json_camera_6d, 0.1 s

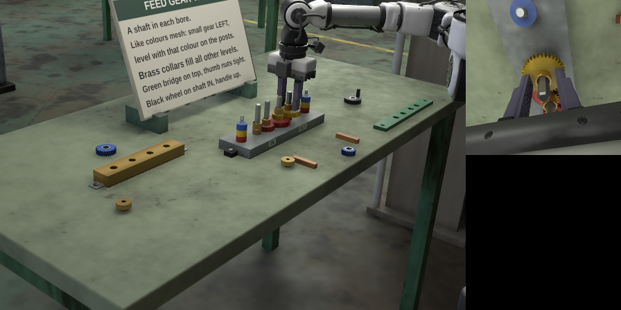R 138 -128 1561, -4 91 40, 77 28 -57, 32. Base. Camera 1411, 4 -91 -41
{"arm": {"position": [0.138, -0.128, 1.561], "rotation": [0.635, -0.290, 0.716, 0.771, 0.284, -0.569], "gripper": 0.032}, "base": [0.000, 0.000, 0.000]}

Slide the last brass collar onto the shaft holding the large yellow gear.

{"arm": {"position": [0.138, -0.130, 1.561], "rotation": [0.635, -0.289, 0.716, 0.772, 0.283, -0.570], "gripper": 0.033}, "base": [0.000, 0.000, 0.000]}
